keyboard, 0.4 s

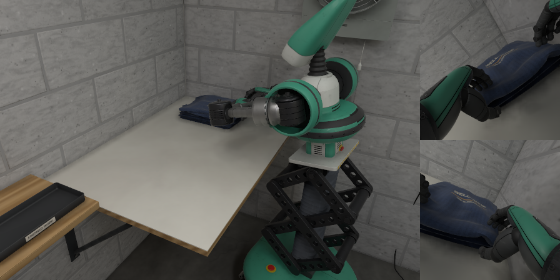R 237 688 1741, -52 85 5, -70 -46 54, 53, tips 15 13 124, 21 80 125, 4 81 125, -12 81 121, -28 82 109. L 156 690 1589, -28 90 34, 70 43 -57, 52, tips 15 -13 125, 21 -80 125, 4 -81 125, -12 -81 122, -27 -83 110. Base. Camera 1563, 1 47 88, 100 -1 0

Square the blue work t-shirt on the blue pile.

R> d1 r1 L> d1 x1
